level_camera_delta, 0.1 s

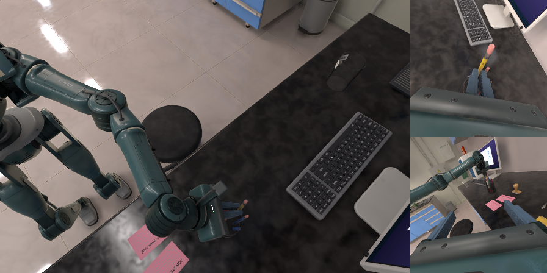R -517 541 -24, 93 14 33, 30 19 -93, 110. L 59 594 94, 69 70 16, 24 -2 -97, 6. Camera 776, -3 89 45, 100 3 0

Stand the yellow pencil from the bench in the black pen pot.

R500500500 L500506500500500500494
